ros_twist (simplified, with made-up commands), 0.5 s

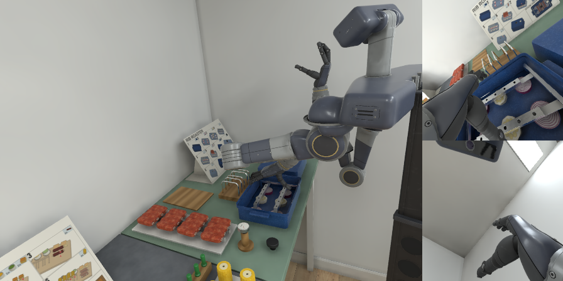R 334 -155 630, 66 13 74, -69 -27 67, 96, tips 15 -12 123, 21 106 124, 4 106 125, -13 107 122, -28 104 102. L 406 62 90, 8 2 -100, -93 -37 -8, 96, tips 15 36 106, 21 -130 107, 4 -130 108, -13 -131 104, -31 -125 84. Base. Camera -214 872 694, 73 -60 -33, -66 -74 -13

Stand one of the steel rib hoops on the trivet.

right_twist: {linear: {x: 0.000, y: 0.000, z: 0.000}, angular: {x: 0.00, y: 0.00, z: 0.00}}
right_gripper: {position: 0.096}
right_thumb: {thumb_x: 0.000, thumb_y: 0.000, thumb_z: 0.000}
right_index: {index_x: 0.000, index_y: 0.000, index_z: 0.000}
right_middle: {middle_x: 0.000, middle_y: 0.000, middle_z: 0.000}
right_ring: {ring_x: 0.000, ring_y: 0.000, ring_z: 0.000}
right_little: {little_x: 0.000, little_y: 0.000, little_z: 0.000}
left_twist: {linear: {x: 0.002, y: 0.000, z: 0.063}, angular: {x: 0.00, y: 0.00, z: 0.00}}
left_gripper: {position: 0.096}
left_thumb: {thumb_x: 0.000, thumb_y: 0.000, thumb_z: 0.000}
left_index: {index_x: 0.000, index_y: 0.000, index_z: 0.000}
left_middle: {middle_x: 0.000, middle_y: 0.000, middle_z: 0.000}
left_ring: {ring_x: 0.000, ring_y: 0.000, ring_z: 0.000}
left_little: {little_x: 0.000, little_y: 0.000, little_z: 0.000}
cmd_vel: {linear: {x: 0.000, y: 0.000}, angular: {z: 0.000}}
